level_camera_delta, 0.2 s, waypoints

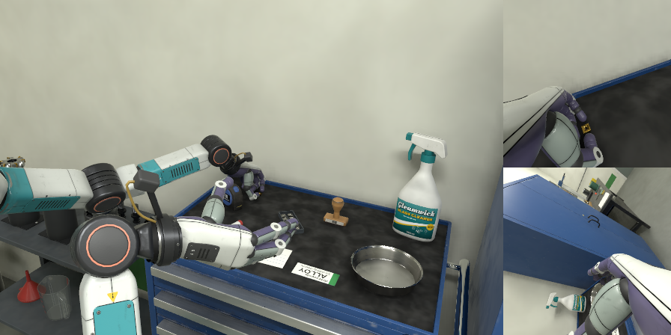R 15 298 541, 49 -9 87, 82 38 -42, 93, tips 15 -10 122, 21 103 119, 4 105 123, -13 105 119, -28 101 98. L 37 603 1153, 38 91 -18, -41 0 -91, 8, tips 17 -28 104, 18 -67 105, 6 -36 86, -8 -31 78, -18 -32 70. Camera 1560, 1 40 92, 100 -2 0

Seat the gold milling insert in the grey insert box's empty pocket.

L500503500500500500501t500500500i500500499r500500500l501500500
